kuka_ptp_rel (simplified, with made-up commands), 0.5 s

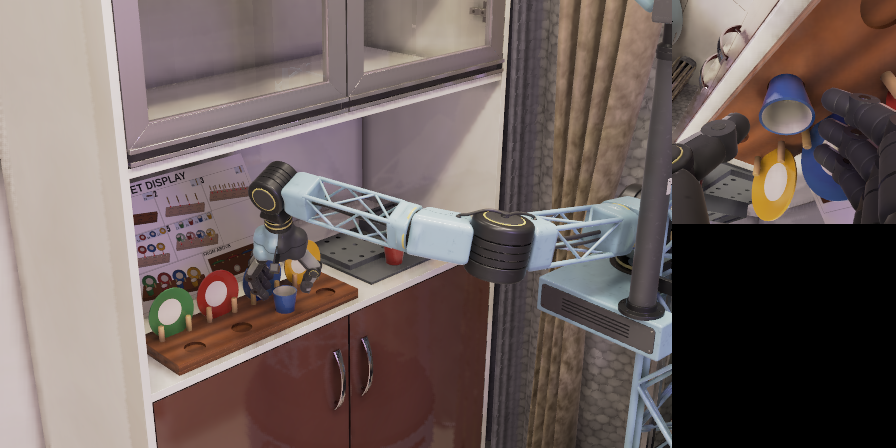R joints -94 82 -94 72 64 87 -21, 548 636 89, 26 -25 -93, 73 68 2, 65, tips 0 -45 176, 30 42 178, 0 43 178, -30 43 178. Torso joints 463. Camera -949 1700 970, 72 -58 -37, -63 -77 -1

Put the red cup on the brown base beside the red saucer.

PTP_REL {A1 -0.76, A2 0.46, A3 -2.67, A4 3.98, A5 -5.73, A6 3.92, A7 -3.00}
GRIP(64.3)
